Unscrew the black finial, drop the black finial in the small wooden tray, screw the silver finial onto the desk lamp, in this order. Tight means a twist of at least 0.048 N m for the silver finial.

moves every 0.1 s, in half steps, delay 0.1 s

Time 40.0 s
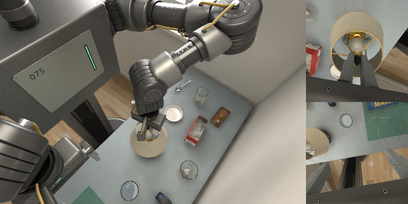C559 R457607260500600500437501422110e413526215 L497657310500600500402500518013e546562335

hold
hold
hold
L499496502500500500514
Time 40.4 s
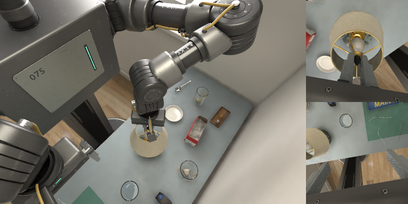C559 R457607260500600500437501422110e413526215 L497657310500600500400500510013e546562335

L499496502500500500508
hold
L500500500
hold
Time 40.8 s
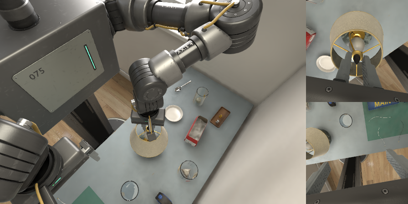C559 R457607260500600500437501422110e413526215 L497657310500600500400500510021e546561335

hold
L500500500500528500500
L500500500500576500500e498496499
L499500502500612500500
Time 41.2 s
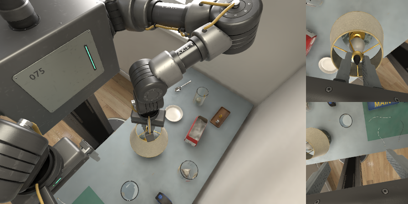C559 R457607260500600500437501422110e413526215 L497657310500600500405500531021e546562335

L500500500500628500500
L500500500500628500500
L500500500500630500500e498498499
L499500502500632500500
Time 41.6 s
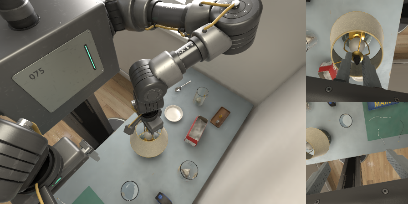C559 R457607260500600500437501422110e413526215 L497657310500600500475500597021e546562335

L499500502500630500500
L500500500500630500500
L502500501500630500500e500498500
L500500500500628500500
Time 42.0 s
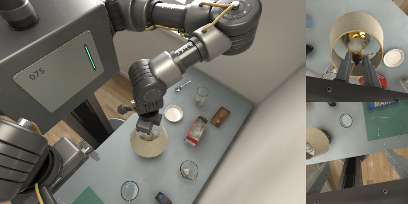C559 R457607260500600500437501422110e413526215 L497657310500600500551500586021e546562335

L500500500500630500500
L500500500500630500500
L500500500499630502500
L500500500499630502500e501496503
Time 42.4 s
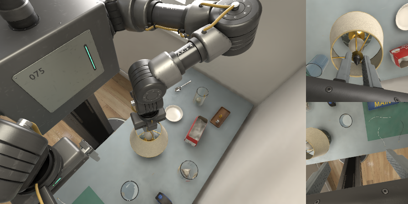C559 R457607260500600500437501422110e413526215 L497657310500600500600500504021e546563335

L500500500500630500500
L500500500500632500500
L498500499500630500500
L500500500500628500500
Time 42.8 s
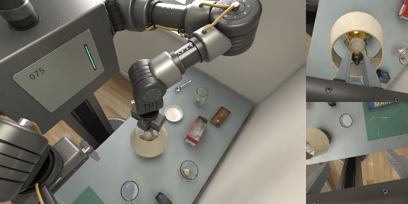C559 R457607260500600500437501422110e413526215 L497657310500600500573500431021e546563334

L500500500500630500500e502498501
L500500500500630500500
L500500500500632500500
L499500502500604500494
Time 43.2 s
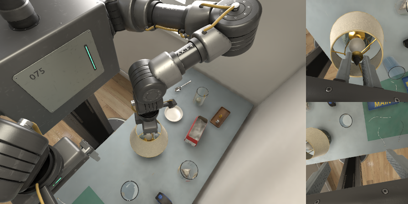C559 R457607260500600500437501422110e413526215 L497657310500600500492500400021e546563334

L500500500500556500500
hold
L500500500500502500495
hold
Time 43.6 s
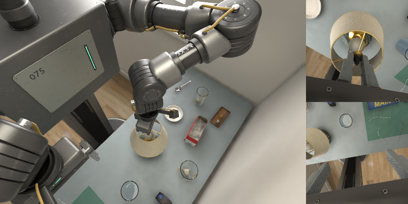C559 R457607260500600500437501422110e413526215 L497657310500600500467500406013e546564334

L500500500500498500496
hold
L500500500500500500496
L500500500500474500504
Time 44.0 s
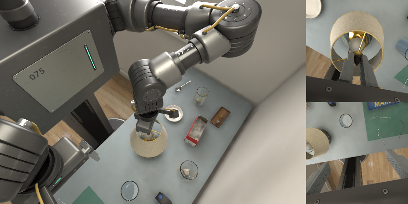C559 R457607260500600500437501422110e413526215 L497657310500600500468500405013e547564334

L500500500500426500500e500494500
L500498500500388500500
L500498500500372500500
L500498500500370500500
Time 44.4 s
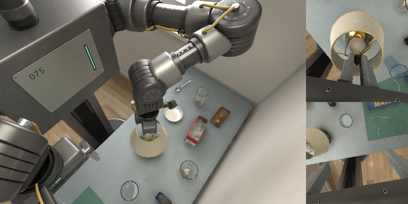C559 R457607260500600500437501422110e413526215 L497657310500600500532500405013e546564334

L500498500500370500500e499492502
L500498500500372500500
L500498500500370500500
L500498500500370500500
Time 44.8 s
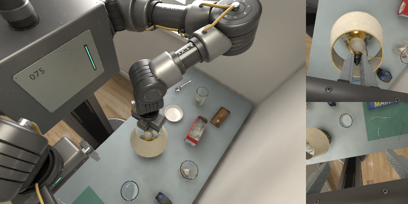C559 R457607260500600500437501422110e413526215 L497657310500600500594500466013e546563335

L500498500500370500500e497494498
L499498502501370498500
L499498502501370498500
L499498502500370500500
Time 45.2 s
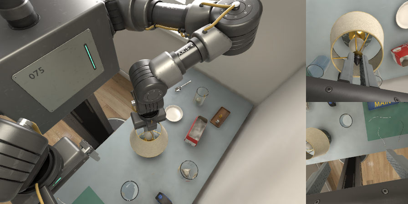C559 R457607260500600500437501422110e413526215 L497657310500600500579500562013e546563334

L499498502500370500500e499494502
L499498502500372500500
L500498500500370500500
L500498500500370500500
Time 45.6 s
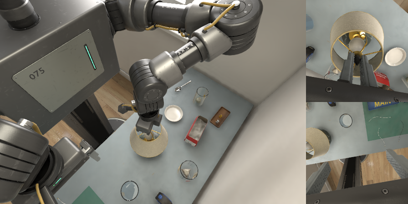C559 R457607260500600500437501422110e413526215 L497657310500600500501500600013e546562335

L500496500500370500500e496490500
L500496500500370500500
L500496500500370500500
L500496500500370500500
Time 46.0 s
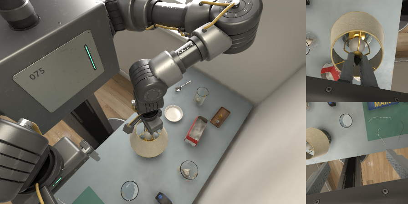C559 R457607260500600500437501422110e413526215 L497657310500600500430500572013e546562335

L500496500500368500500
L500496500500396500500e497490501
L500496500500444500500
L500496500500482500500
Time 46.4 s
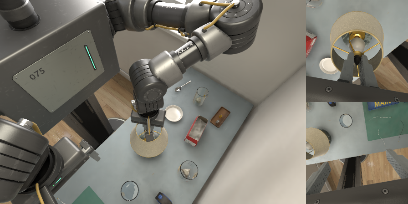C559 R457607260500600500437501422110e413526215 L497657310500600500401500511013e546561335

hold
hold
L500496500500502500514
L500496500500502500508
L500496500500500500500
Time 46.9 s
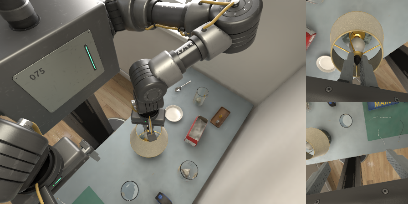C559 R457607260500600500437501422110e413526215 L497657310500600500401500510017e546561335

hold
L499500502500508500500
L499502502500550500500
L499502502500596500500
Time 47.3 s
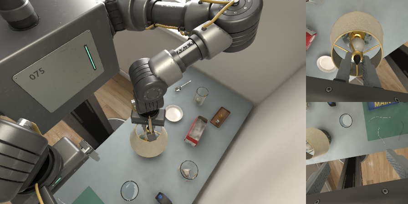C559 R457607260500600500437501422110e413526215 L497656310500600500403500522021e546561335

L500500500500622500500
L500498500500630500500e498496499
L500500500500630500500
L500500500500630500500
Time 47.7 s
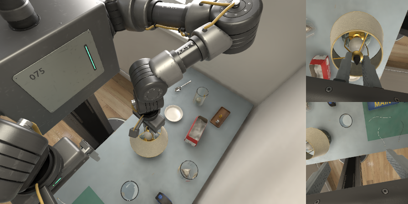C559 R457607260500600500437501422110e413526215 L497656310500600500444500583021e546561335

L500500500500630500500
L500500500500630500500
L499500502500630500500e497496498
L499500502500630500500
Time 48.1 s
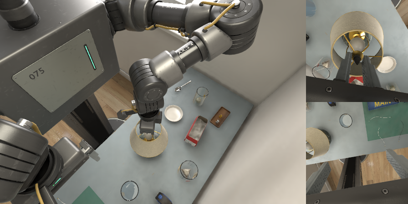C559 R457607260500600500437501422110e413526215 L497657310500600500540500592021e546562335

L500500500498630499500
L500500500500630500500
L502500501500630500500
L500500500500632500500e501502498
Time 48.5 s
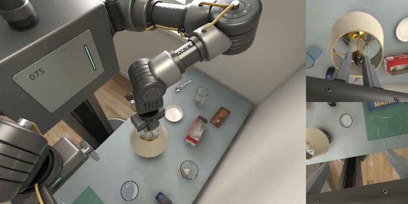C559 R457607260500600500437501422110e413526215 L497656310500600500593500536021e546563335

L500500500500632500500
L500500500500630500500e500498500
L500500500500630500500
L500500500500628500500
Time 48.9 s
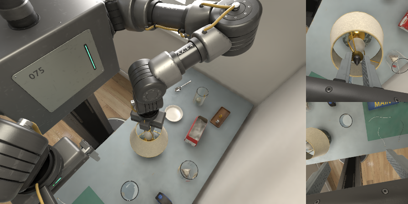C559 R457607260500600500437501422110e413526215 L497657310501600500580500440021e546563334

L500500500500630500500e502502501
L500500500499630502500
L500500500500630500500
L499500502500622500494e500500500
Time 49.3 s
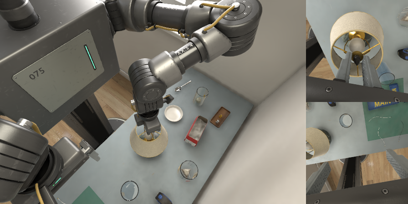C559 R457607260500600500437501422110e413526215 L497657310500600500514500401021e547564335

L500500500500580500500
L500500500500534500500
L500500500500506500495
hold
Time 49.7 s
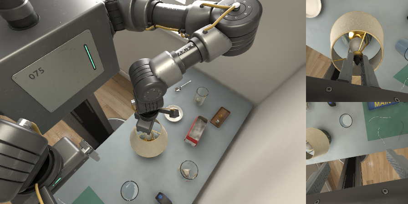C559 R457607260500600500437501422110e413526215 L497657310500600499467500406013e547563335

L500500500500498500496
hold
L500500500500500500496
L500500500500492500504
L500500500500450500500
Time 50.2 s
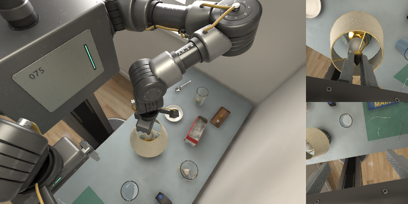C559 R457607260500600500437501422110e413526215 L497657310500600500469500405013e547563335

L500498500500404500500
L500498500500378500500e498496499
L500498500500372500500
L500498500500370500500
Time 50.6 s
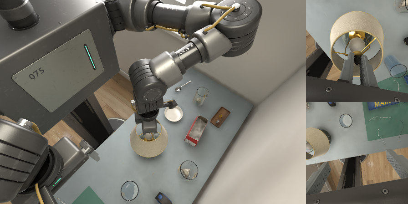C559 R457607260500600500437501422110e413526215 L497657310500600500532500405013e546563335

L500498500500370500500e497492501
L500498500500372500500
L500498500500370500500
L499498502500370500500
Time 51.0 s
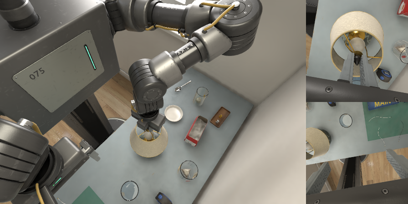C559 R457607260500600500437501422110e413526215 L497657310500600500597500476013e546563335

L499498502500370500500e498494499
L499498502500370500500
L499498502500370500500
L499498502500370500500
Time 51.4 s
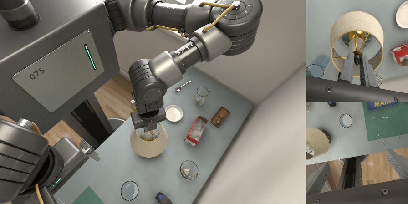C559 R457607260500600500437501422110e413526215 L497657310500600500585500552013e546562335

L499498502500370500500e497490501
L499498502500368500500
L499498502500370500500
L500496500500370500500
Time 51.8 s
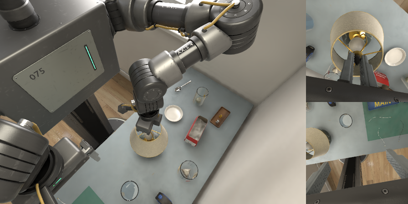C559 R457607260500600500437501422110e413526215 L497657310500600500501500600013e546561335

L500496500500372500500
L500496500500370500500e500496500
L500496500500368500500
L500496500500370500500e497490501
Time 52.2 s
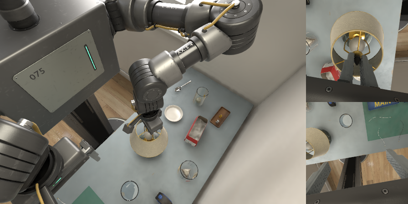C559 R457607260500600500437501422110e413526215 L497657310500600500430500571013e546562334

L500496500500380500500
L500496500500420500500
L500496500500466500500
hold
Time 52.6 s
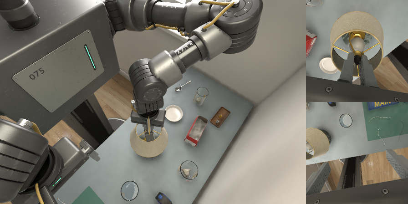C559 R457607260500600500437501422110e413526215 L497656310500600500401500511013e546561335

hold
L500496500500500500514
L500496500500500500508
hold
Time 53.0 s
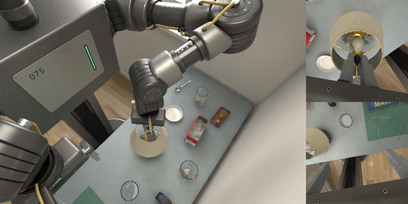C559 R457607260500600500437501422110e413526215 L497656310500600500400500510023e546561335

L499500502
L499500502500508500500
L499500502500550500500
L500500500500596500500
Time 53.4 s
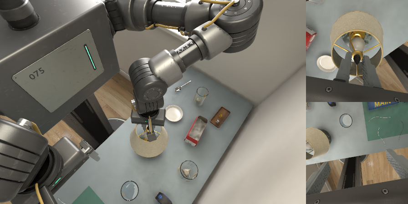C559 R457607260500600500437501422110e413526215 L497656310500600500402500522021e546561335

L500502500500624500500e500498500
L500502500500630500500
L500500500500632500500
L500500500500630500500
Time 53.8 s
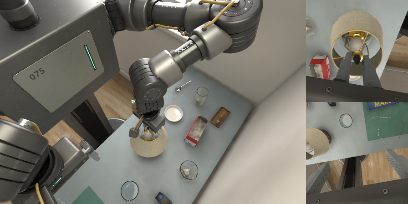C559 R457607260500600500437501422110e413526215 L497656310500600500444500583021e546561335

L500500500500632500500
L500500500500630500500e499500497
L500500500500630500500
L500500500500630500500
